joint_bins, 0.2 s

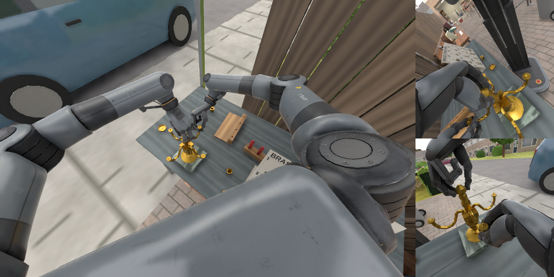R joints 58 45 -75 59 140 -77 -50, 504 -147 162, -67 23 -71, 32 95 1, 3, tips 17 37 123, 24 54 124, 6 59 124, -14 43 56. L joints 72 28 -72 86 113 -85 -89, 447 -51 240, 0 0 -100, 92 40 0, 24, tips 20 -27 123, 25 -65 125, 6 -70 125, -14 -42 56. Torso joints 752. Base. Head -23 59. Camera 111 -25 751, 47 -20 -86, -39 -92 0

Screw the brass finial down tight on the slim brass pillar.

128 128 128 129 128 128 128 0 128 128 128 128 128 128 128 128 128 128 128 128 128 128 128 128 128 127 127 94 127 134 128 129 120 128 128 123 128 128 129 131 128 128 128 128 128 128
